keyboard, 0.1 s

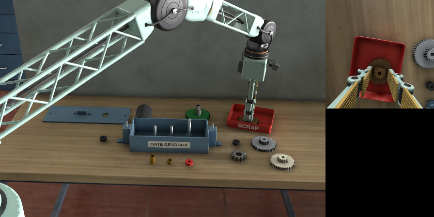R 346 832 1423, 0 100 0, -29 0 -96, 46. Base. Camera 884, 0 50 87, 100 -1 0

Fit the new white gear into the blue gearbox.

> d1 r14 s2
